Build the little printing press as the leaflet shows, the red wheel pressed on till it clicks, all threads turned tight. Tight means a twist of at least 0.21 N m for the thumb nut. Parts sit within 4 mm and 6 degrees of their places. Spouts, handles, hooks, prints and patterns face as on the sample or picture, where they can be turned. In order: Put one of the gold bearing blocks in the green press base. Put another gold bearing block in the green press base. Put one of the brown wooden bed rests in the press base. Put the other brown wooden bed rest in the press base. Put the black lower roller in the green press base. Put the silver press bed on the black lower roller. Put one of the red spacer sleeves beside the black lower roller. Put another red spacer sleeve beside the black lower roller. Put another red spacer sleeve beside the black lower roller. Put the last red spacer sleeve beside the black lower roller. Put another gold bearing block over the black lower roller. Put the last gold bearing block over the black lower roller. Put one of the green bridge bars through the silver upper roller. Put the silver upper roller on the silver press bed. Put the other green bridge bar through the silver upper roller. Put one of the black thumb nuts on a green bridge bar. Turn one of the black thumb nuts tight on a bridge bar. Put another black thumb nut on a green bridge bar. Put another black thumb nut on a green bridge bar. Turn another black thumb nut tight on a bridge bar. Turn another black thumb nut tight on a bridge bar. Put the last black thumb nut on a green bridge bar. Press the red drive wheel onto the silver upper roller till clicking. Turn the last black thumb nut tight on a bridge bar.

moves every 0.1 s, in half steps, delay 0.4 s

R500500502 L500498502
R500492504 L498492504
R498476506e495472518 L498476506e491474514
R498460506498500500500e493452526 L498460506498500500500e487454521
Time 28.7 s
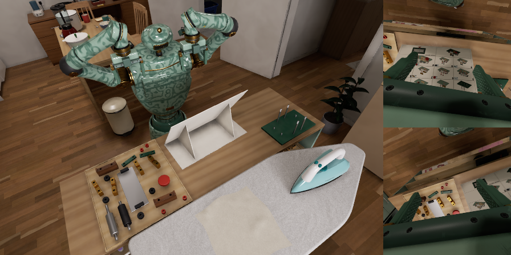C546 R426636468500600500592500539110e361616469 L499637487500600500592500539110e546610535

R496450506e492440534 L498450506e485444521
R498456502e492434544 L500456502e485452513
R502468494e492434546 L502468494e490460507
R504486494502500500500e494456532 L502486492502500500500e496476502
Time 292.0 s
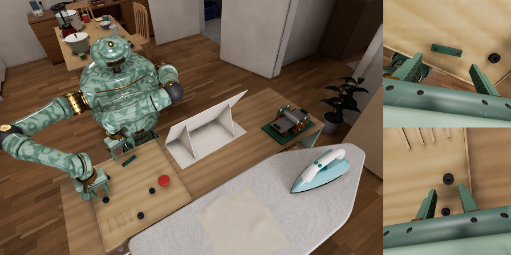C546 R397705358502600501413502451042e328635381 L409704409499600499429499430094e476637437

R498512498 L502512500
R498526494500500502500 L502530500500500498500
R498544494 L502546500
R498552498 L502556500
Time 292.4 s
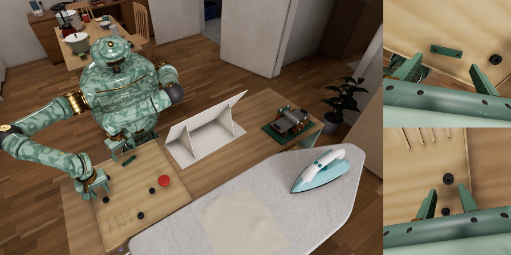C546 R396705358502600501413502451042e328635381 L409705409499600498429499430094e476638437

R498548502 L500548500
R500534502 L500534502
R500522502 L500522502
R500514500 L500516502
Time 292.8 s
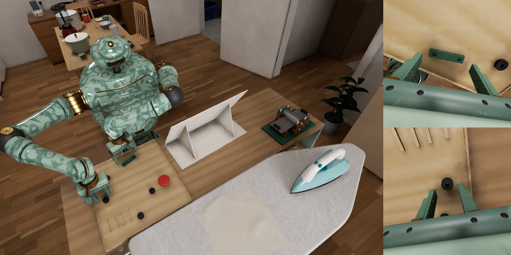C546 R396712357501600501413501451042e329637380 L410713409500600499429499430094e475641436

L500508500
R500502502
hold
R500498500498500500460 L500500502500500500460
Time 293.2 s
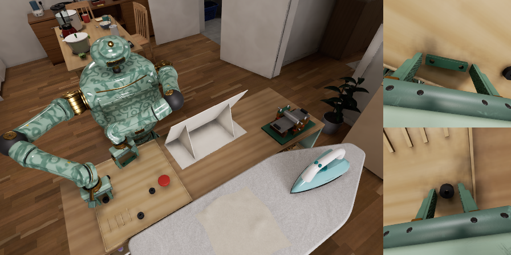C546 R396719357501600501413501451042e330641378 L410720409500600499429499430094e475646435

R500498500498500500460 L500500502500500500460
R500498502500500500460 L500500502500500500460
L500500502500500500490
L500500502500500500490
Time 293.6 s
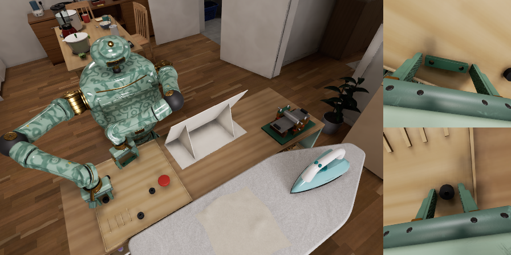C546 R396719358501600501413501451042e330642378 L410720409500600499429499430094e475647435

R500500500 L500500500500500500490
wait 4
L500486502
L500466502
L498436500
R500496500 L500412500
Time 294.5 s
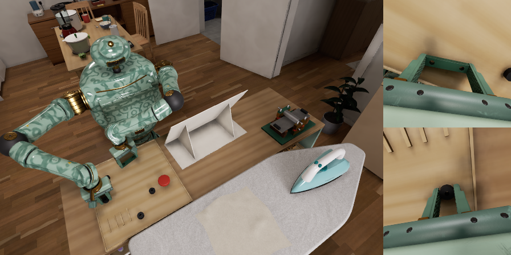C546 R396719357501600501413501451027e330642378 L410720409500600499429499430079e475647435

R500482500 L500398502
R500462502 L500392502500502500500
R500432502 L498392502500504500500
R500404500500496500500 L500392502500504500500
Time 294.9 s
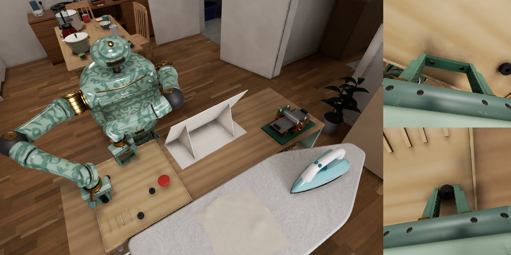C546 R396719357501600501413501451027e330642378 L409714409500600499429499430079e475642436

R502392502500486500500e499446516 L510396501500506500500
R506390504500476500500e505440518 L524400499500506500500
R522392509500470502500e519444515 L542408498500506500500
R537396518500466502500e535446512 L560416497500506500500
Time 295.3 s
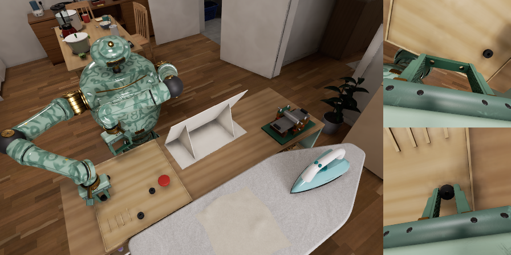C546 R396709357501600500413501450027e328636380 L410689409500600498428499431079e475626441

R549404525500466502500 L578432496502506500500
R557406527500466500500 L588444495502508500500
R563408529500464500500 L597454493500508500500
R564412531500464500500 L600462493500506500500
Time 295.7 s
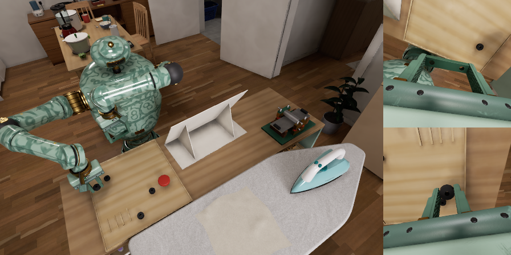C546 R398688358501600500422501438027e329627383 L415670408500600498425499434079e478617446

R564414531500466500500 L600468493500506500500
R566412532500466500500 L600470493500508498500
R560420531500468500500 L600470493500508498500
R555428527498470498500 L600468493500506500500
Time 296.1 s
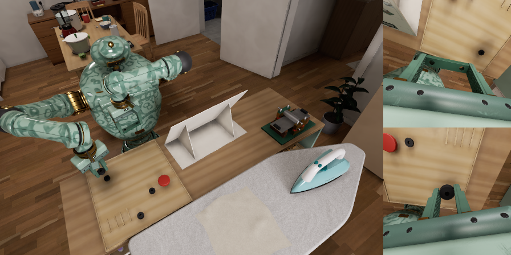C546 R409668364500600500441500420027e340616386 L433658407499600499422499438079e488611454

R539446520500478498500 L600468493500506500500
R525466513500486500500 L600470493500508498500
R512486507 L593472493500508498500
R502494502 L581474492500506498500
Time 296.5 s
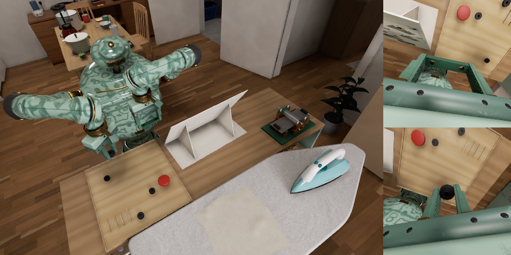C546 R423650371499600501463500407027e354606391 L455651405500600499418499442079e498609463

L558480495
L534488498500502498500
L516494501
hold
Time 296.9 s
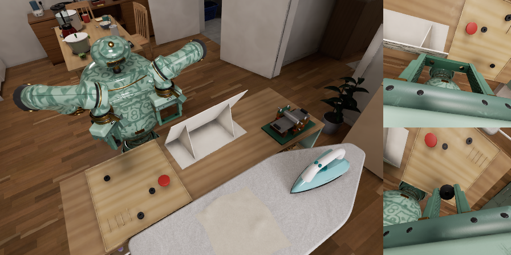C546 R430642374500600500474500404027e362603395 L476645404499600500415499447079e502607469

hold
hold
L498498500 B500501500
B500506500
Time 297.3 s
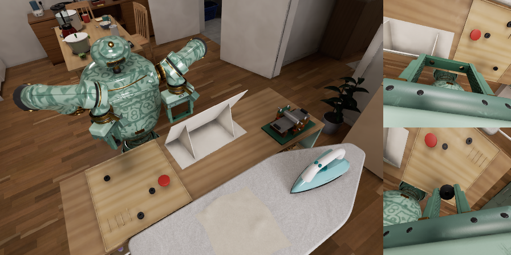C546 R429642374500600500473500404027e361603395 L485642403500600500414500448079e503606471

B501513500
B502520500
L504500504498500502500 B502526500
B502532500
B503539500
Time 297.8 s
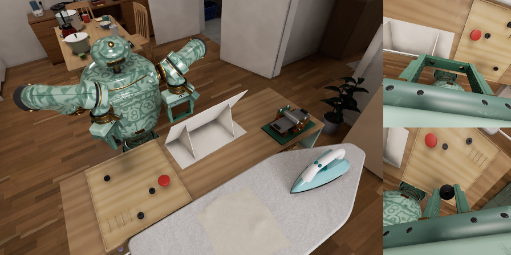C546 R430642374500600500473500404027e362603395 L485642403500600500414501448079e503606471

B503544500
B503549501
B504554501
B504558500
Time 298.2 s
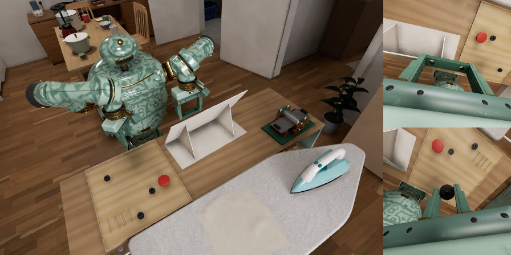C546 R440642378500600500473500404027e372603400 L495643407500600500414500448079e514606476

B504561500
L502498502 B505564501
B505566501
B505569500
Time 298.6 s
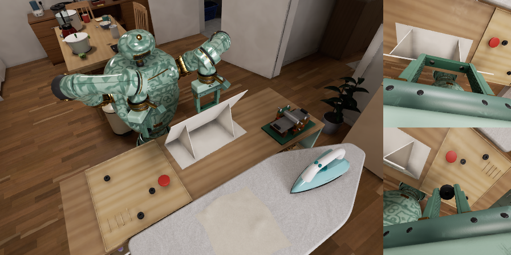C546 R458642387500600500474500404027e391603409 L514642417500600500415500448079e532606485

B505569500
B505569500
B505570500
B505567501
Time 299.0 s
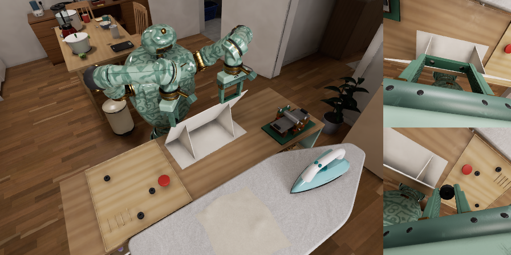C546 R483642399500600500474500404027e415603420 L539642428500600499415500448079e557606497

B505567501
B504563500
B504561500
B504556501
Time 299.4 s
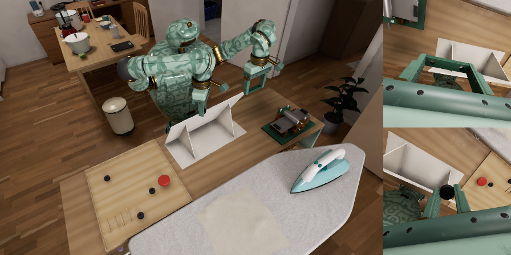C546 R510642412500600500474500404027e442603433 L566642441500600499415499448079e583606509

B504553501
B503548500
B503542500
B503537500
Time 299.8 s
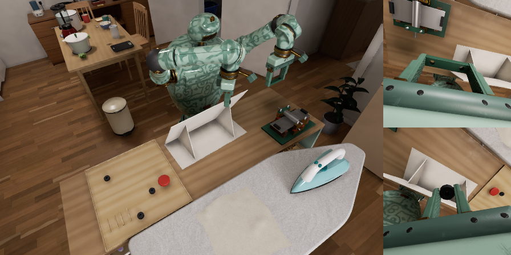C546 R535642424500600500474500403027e467603444 L591642453499600499415499448079e608606521

B502531500
B502524500
B501518500
B501511500
